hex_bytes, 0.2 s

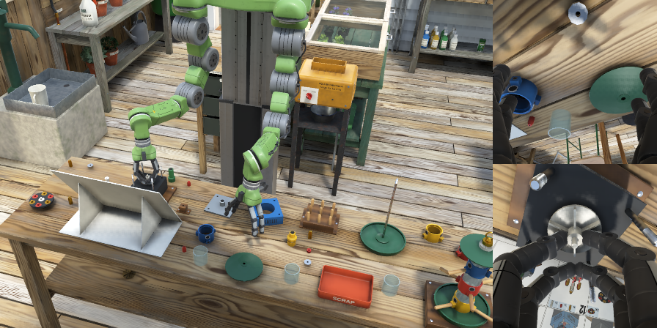R -379 1167 1528, 4 99 -17, 98 0 19, 10, tips 18 -13 146, 18 14 146, -18 6 143, -18 -6 143. L 7 1170 1285, -15 98 -14, 68 0 -73, 126, tips 18 74 147, 18 -73 147, -18 -73 147, -18 73 147. Base. Camera 1270, 1 58 81, 100 -1 0

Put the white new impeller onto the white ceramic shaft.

800800800800800800FFF8007D48138008398188008198188007E781281281E8007FC8007E40008007C78008008238018008258028007DB802800800800
